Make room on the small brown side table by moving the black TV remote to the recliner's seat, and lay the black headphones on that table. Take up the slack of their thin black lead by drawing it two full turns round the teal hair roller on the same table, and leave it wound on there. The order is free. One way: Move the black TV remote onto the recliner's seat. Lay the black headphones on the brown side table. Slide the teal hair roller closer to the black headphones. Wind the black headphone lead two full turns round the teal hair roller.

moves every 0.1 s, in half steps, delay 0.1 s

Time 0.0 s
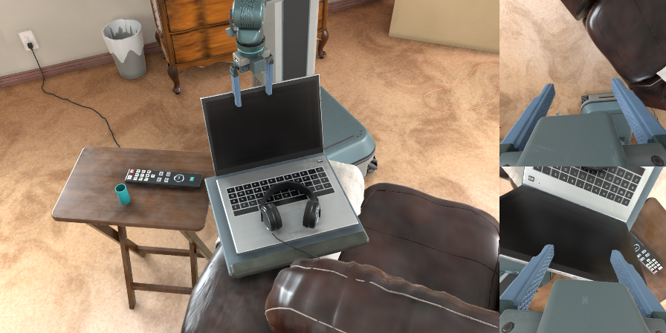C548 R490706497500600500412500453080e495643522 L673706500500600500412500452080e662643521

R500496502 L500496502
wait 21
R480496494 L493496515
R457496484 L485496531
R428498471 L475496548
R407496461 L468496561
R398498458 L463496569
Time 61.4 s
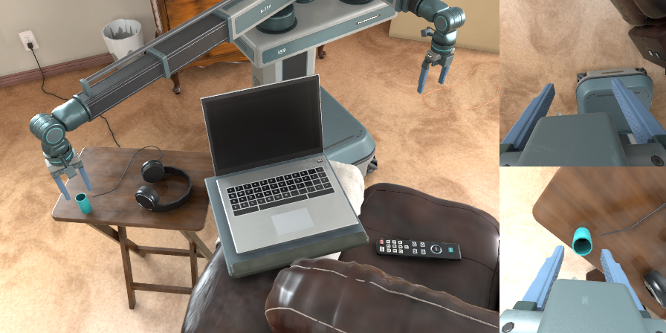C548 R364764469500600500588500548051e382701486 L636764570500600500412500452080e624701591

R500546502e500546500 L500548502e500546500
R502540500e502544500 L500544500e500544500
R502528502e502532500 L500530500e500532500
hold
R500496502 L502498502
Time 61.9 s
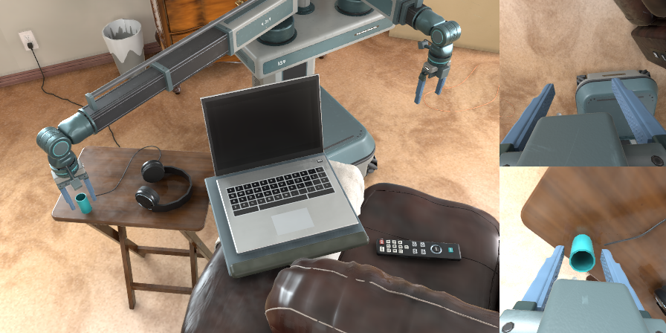C548 R364773469500600500588500548051e382710486 L636773570500600500412500452080e624710591

hold
hold
R500496500500500500497
R500496500500500500496
hold
R502496502
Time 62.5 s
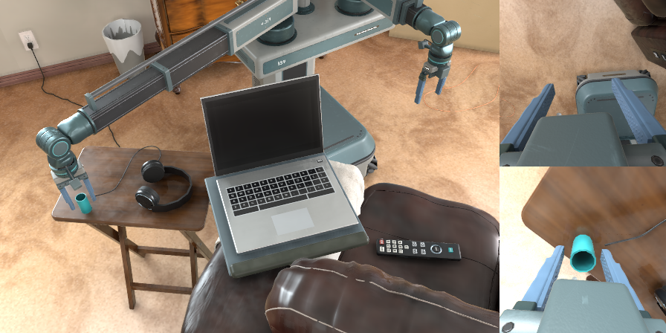C548 R363773469500600500588499548047e382710486 L636773570500600500412500452080e624710591

R502496502500500502497
hold
R502496502500500500497
R500496502
R500496502498500500497
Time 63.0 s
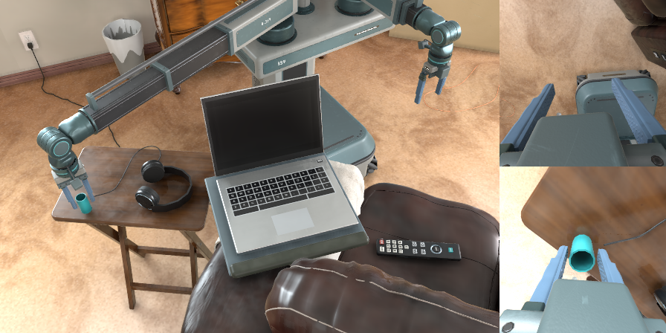C548 R364773469500600500588500548038e382710486 L636773570500600500412500452080e624710591

hold
R500496500500500500497
R500496500
R502496500500500500497
R502496502
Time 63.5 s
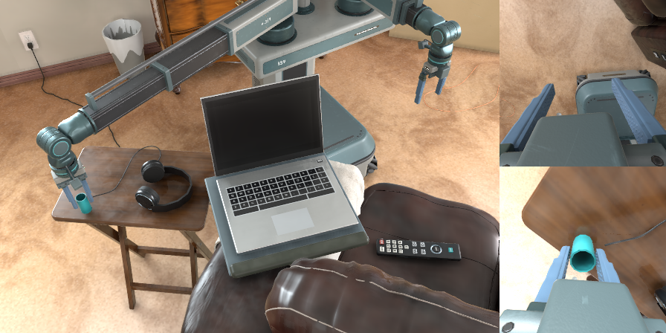C548 R364773469500600500588500548032e382710486 L636773570500600500412500452080e624710591

R502496502500500500497
hold
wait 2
R500494500 L500496502
R500488500e498492500 L500490502e500492500
R500480502e500486500 L500484502e500486500
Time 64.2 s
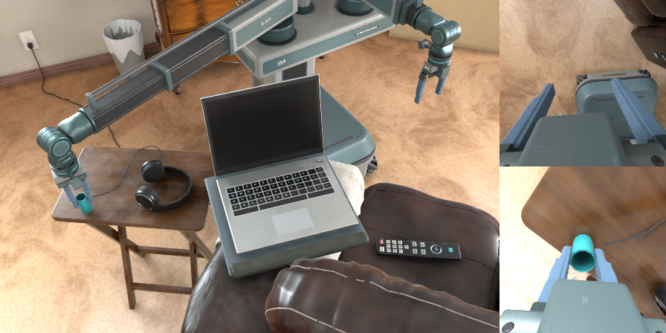C548 R364772469500600500588500548031e382709486 L636772570500600500412500452080e624709591

R502482502e500486500 L502484502e500486500
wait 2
L500498500
L500498500
hold
R506496501
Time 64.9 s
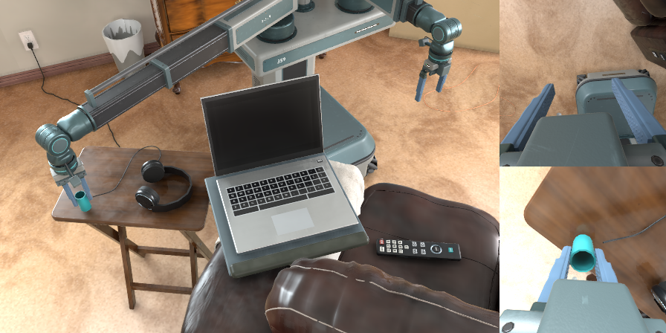C548 R364771469500600500588500548031e382708486 L636770570500600500412500452080e624708591

R516496500
R532496499500502500500
R548496499500504500500
R556494507500510500500
R552496519500518500500
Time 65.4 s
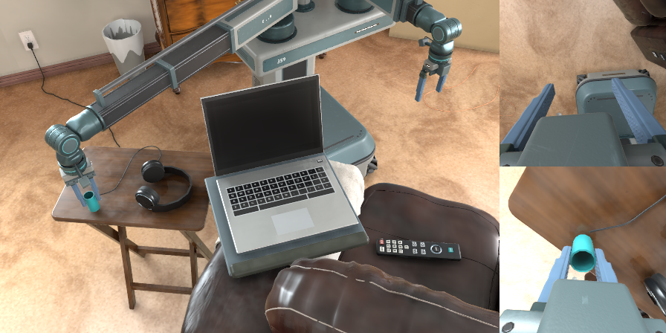C548 R373771468500600500590500544031e391708486 L636770570500600500412500452080e624708591

R544496528500526500500
R533496531500526500500
R526496527500522500500
R518496520500516500500
R511496511500510500500
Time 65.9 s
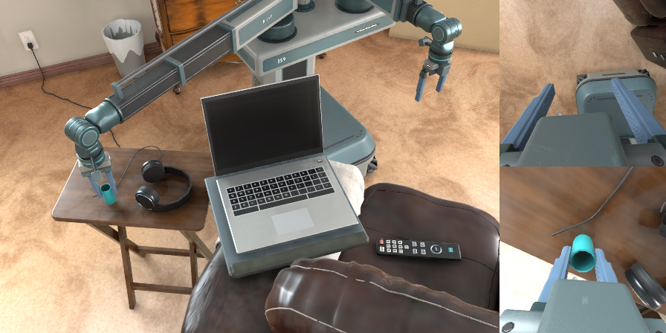C548 R382770475500600500597500525031e399708493 L636770570500600500412500452080e624708591

hold
hold
R500496502
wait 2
R502498502 L502500502
R502500502 L502502502
R502502502 L500506502
